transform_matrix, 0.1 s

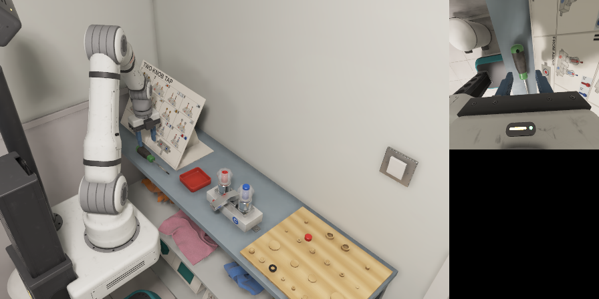R 389 302 931, 0 -1 -100, 100 -9 0, 48. Base. Camera -249 -807 1873, 54 57 -62, 74 -68 2
matrix: 0.090 0.996 -0.004 0.389 0.996 -0.090 -0.008 0.302 -0.008 -0.003 -1.000 0.931; gripper: 0.048
base: 0.000 0.000 0.000

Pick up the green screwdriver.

matrix: 0.035 0.999 -0.006 0.385 0.999 -0.035 -0.003 0.328 -0.003 -0.006 -1.000 0.924
